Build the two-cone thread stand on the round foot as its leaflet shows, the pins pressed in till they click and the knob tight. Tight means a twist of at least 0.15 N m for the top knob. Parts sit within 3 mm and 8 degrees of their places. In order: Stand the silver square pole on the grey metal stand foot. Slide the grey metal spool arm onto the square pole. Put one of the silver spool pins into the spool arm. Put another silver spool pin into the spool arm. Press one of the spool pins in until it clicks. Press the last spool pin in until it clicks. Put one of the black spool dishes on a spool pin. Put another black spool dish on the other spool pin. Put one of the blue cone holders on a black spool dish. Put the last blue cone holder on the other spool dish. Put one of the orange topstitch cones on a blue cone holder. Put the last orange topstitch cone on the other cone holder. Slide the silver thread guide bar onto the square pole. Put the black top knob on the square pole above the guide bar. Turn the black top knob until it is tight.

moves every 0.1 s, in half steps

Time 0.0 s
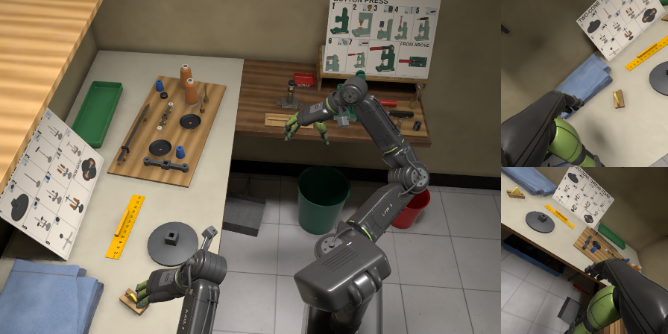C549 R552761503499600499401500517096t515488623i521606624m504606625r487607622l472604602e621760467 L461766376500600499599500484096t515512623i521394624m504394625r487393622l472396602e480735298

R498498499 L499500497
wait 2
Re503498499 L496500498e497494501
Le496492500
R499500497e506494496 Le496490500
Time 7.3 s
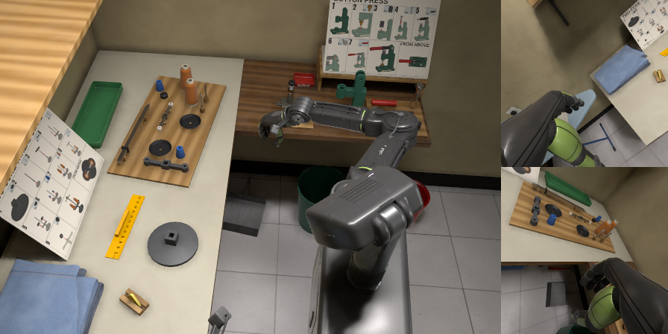C549 R525792533500600500428500570040t515519624i521574625m504574625r488575622l472577609e609727482 L473718307501600501599499486096t515512623i521394624m504394625r487393622l472396602e515705238

B487470533
B484463541
B481456548
B480451554
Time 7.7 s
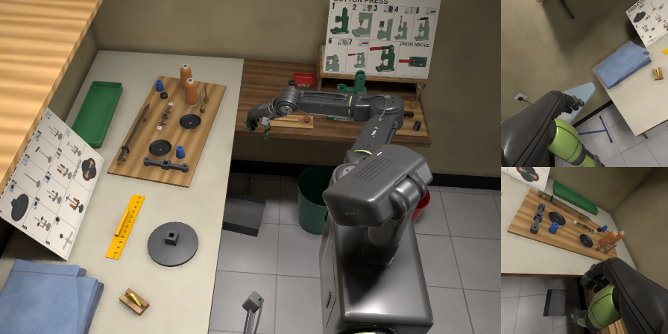C549 R516792541500600500421500562040t515519624i521574625m504574625r488575622l472577609e602727501 L487718310501600500600499496096t515512623i521394624m504394625r487393622l472396602e538705248

B478446559
B477443564
B476440567
B476438569
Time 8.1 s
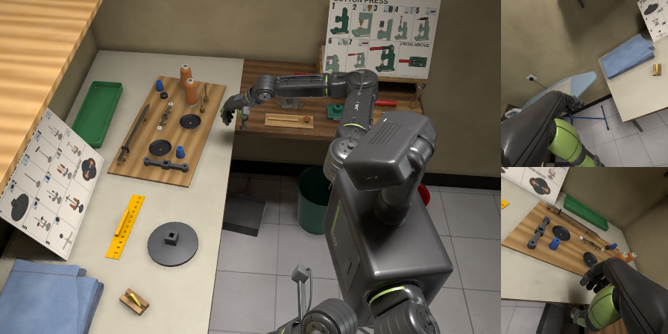C549 R493792552500600500410500544040t515519624i521574625m504574625r488575622l472577609e587727528 L514718321500600501598500517096t515512623i521394624m504394625r487393622l472396602e573705268

B475437569
B475437569
B476439568
B477442565
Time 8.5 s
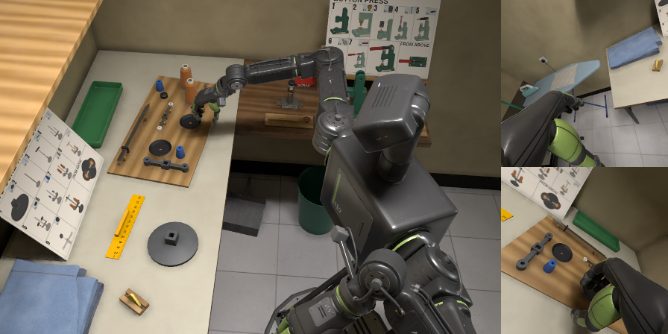C549 R468792558500600499403500524040t515519624i521574625m504574625r488575622l472577609e565727555 L537718337500600500593500538096t515512623i521394624m504394625r487393622l472396602e606705297

B478446561
B479450556
B481454551
B483460543
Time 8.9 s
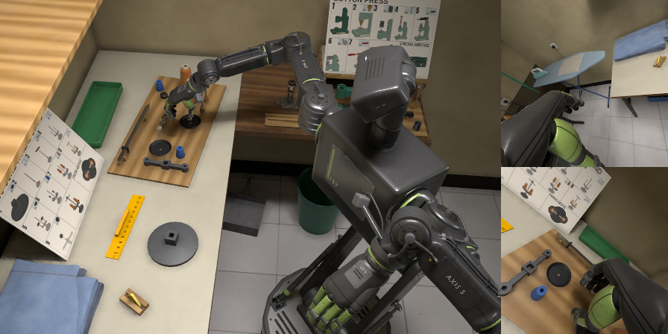C549 R446792559500600499400500507040t515519624i521574625m504574625r488575622l472577609e543727573 L552718353500600500585500553096t515512623i521394624m504394625r487393622l472396602e628705326

B486467536
B489475528
B492482521
B495490512
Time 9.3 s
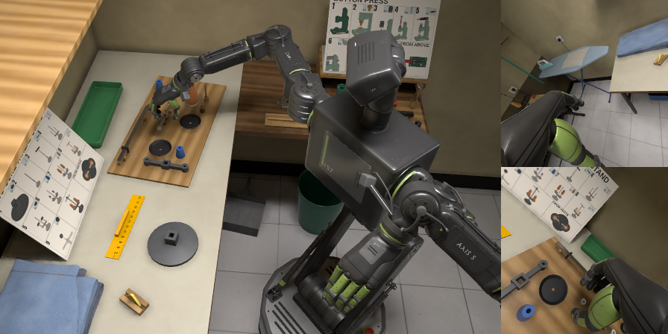C549 R436792559500600499400500499040t515519624i521574625m504574625r488575622l472577609e530727581 L559718363500600500580500560096t515512623i521394624m504394625r487393622l472396602e638705342

hold
hold
hold
hold
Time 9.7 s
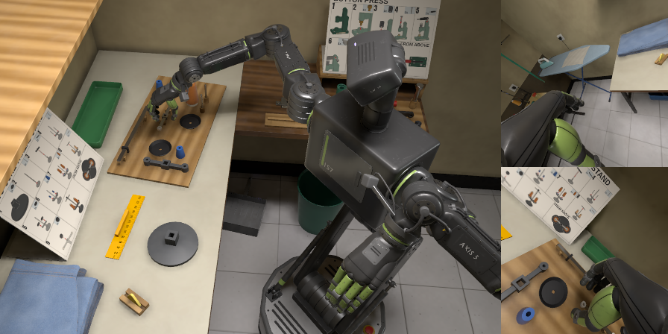C549 R435792558500600500400500497040t515519624i521574625m504574625r488575622l472577609e529727581 L560718362500600501579499561096t515512623i521394624m504394625r487393622l472396602e638705344

hold
hold
hold
hold
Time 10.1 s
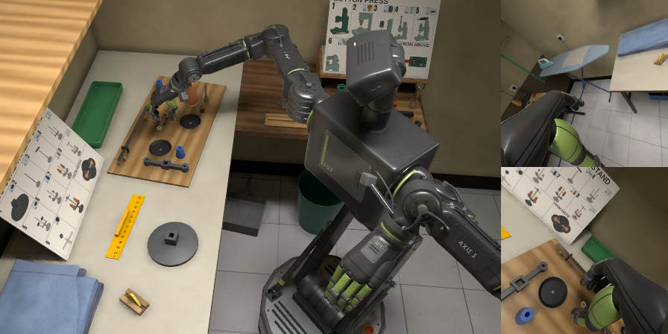C549 R434792558500600500400500497040t515519624i521574625m504574625r488575622l472577609e529727581 L560718363500600500579499561096t515512623i521394624m504394625r487393622l472396602e638705344

hold
R480498504500504500500
R456500515500508500500
R433500522500512500500
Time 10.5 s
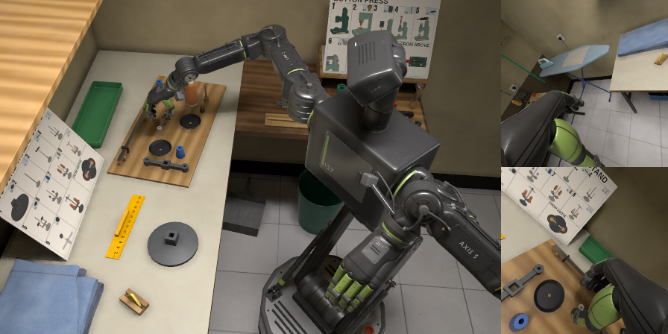C549 R430792560500600499400500500040t515519624i521574625m504574625r488575622l472577609e525727580 L560718363500600501579500561096t515512623i521394624m504394625r487393622l472396602e638705344

R420502527502516501500
R412508530502518501500
R412518530502520501500
R425534525502518501500
